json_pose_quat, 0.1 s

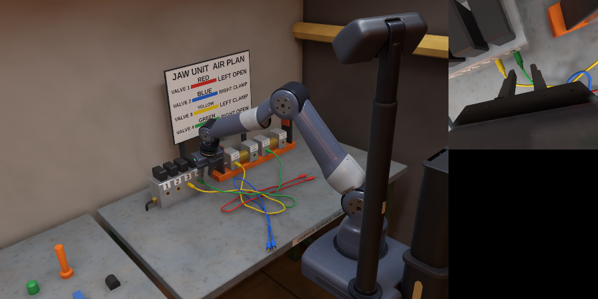R 649 164 98, 33 -3 -94, -9 -100 0, 32. Base. Camera -504 933 868, 72 -54 -43, -63 -78 -7
{"arm": {"position": [0.649, 0.164, 0.098], "rotation": [0.008, 0.985, -0.044, 0.166], "gripper": 0.032}, "base": [0.000, 0.000, 0.000]}

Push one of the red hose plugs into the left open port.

{"arm": {"position": [0.626, 0.143, 0.105], "rotation": [0.020, 0.979, -0.119, 0.164]}}
